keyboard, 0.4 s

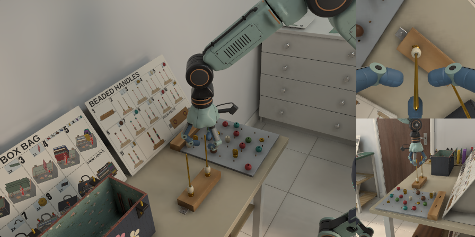R 17 652 810, 0 100 1, -44 1 -90, 32, tips 0 -24 132, 21 12 133, -21 11 132. Base. Camera 1610, -6 56 83, 99 10 0

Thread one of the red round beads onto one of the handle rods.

> d27 r22 w44 e6
